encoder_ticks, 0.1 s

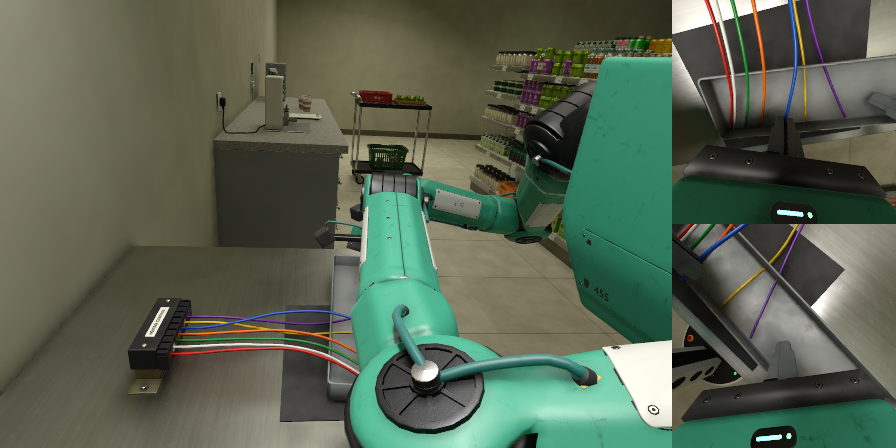R joints -37 41 32 138 -113 85 -31, 322 -395 21, 30 31 -90, 71 -71 0, 0. L joints 71 -17 -90 90 -109 95 78, 344 -245 54, 0 0 -100, -48 -88 0, 3. Torso joints 649. Camera 536 276 441, -20 -91 -37, -98 19 6
1624,2518,2416,3614,758,3012,1700,0,2853,1860,1023,3076,812,3134,2930,3,649

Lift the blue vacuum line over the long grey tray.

1625,2517,2409,3610,753,3009,1699,0,2853,1858,1023,3079,812,3135,2933,0,649
